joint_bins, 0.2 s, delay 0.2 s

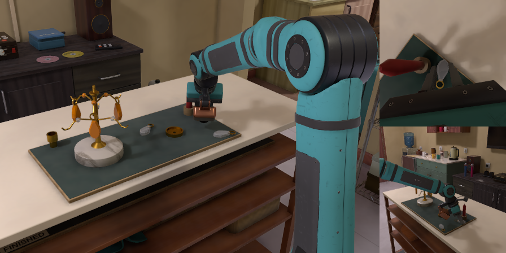R joints 31 8 107 -12 42 -152, 678 -406 28, 27 -33 -91, -78 -63 0, 29. Camera -57 567 615, 56 -69 -47, -77 -64 3

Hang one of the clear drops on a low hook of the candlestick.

128 127 123 133 138 130 57
